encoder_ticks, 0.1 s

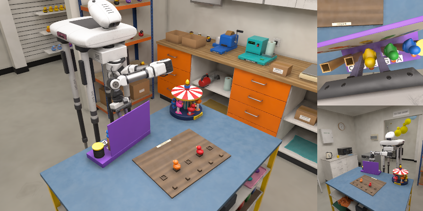R joints -32 105 80 134 -92 -92 -110, 569 -199 1026, 29 3 -96, 12 -99 0, 36. Torso joints 671. Base. Camera 1568 -889 1846, -62 60 -52, 70 72 0
1688,3246,2961,3570,1003,1001,798,36,671,0,0,2048

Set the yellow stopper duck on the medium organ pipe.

1689,3244,2965,3571,1008,1003,797,30,671,0,0,2048
